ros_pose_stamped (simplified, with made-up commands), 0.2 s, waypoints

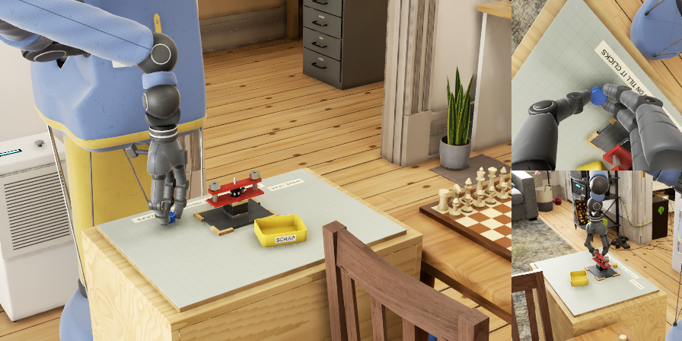R 664 -151 44, 0 -1 -100, -71 70 0, 17, tips 0 -20 176, 15 19 177, -15 19 177. Camera 2249 -754 894, -81 42 -41, 47 88 -1
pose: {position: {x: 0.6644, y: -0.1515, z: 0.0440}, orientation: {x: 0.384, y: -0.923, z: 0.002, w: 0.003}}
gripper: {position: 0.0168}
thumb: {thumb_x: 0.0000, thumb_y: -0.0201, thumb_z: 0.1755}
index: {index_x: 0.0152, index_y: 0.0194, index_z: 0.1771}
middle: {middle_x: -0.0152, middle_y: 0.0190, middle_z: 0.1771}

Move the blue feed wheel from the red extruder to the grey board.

pose: {position: {x: 0.6643, y: -0.1513, z: 0.0354}, orientation: {x: 0.384, y: -0.923, z: 0.003, w: 0.001}}
gripper: {position: 0.0269}
thumb: {thumb_x: 0.0000, thumb_y: -0.0258, thumb_z: 0.1760}
index: {index_x: 0.0152, index_y: 0.0245, index_z: 0.1776}
middle: {middle_x: -0.0152, middle_y: 0.0242, middle_z: 0.1776}
